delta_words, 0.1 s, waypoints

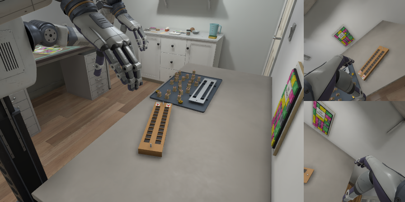R -81 173 409, 0 100 0, 87 0 -49, 96, tips 15 -12 123, 21 106 124, 4 106 125, -13 107 122, -28 104 102. L -92 221 872, 0 100 0, -87 0 49, 96, tips 15 12 123, 21 -106 124, 4 -106 125, -13 -107 122, -28 -104 102. Base. Camera 1434, 0 50 86, 100 -1 0

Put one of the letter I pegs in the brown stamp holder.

R right 2 away 3 tipaway 0 L right 2 down 1 away 2 tipaway 0 B500539488
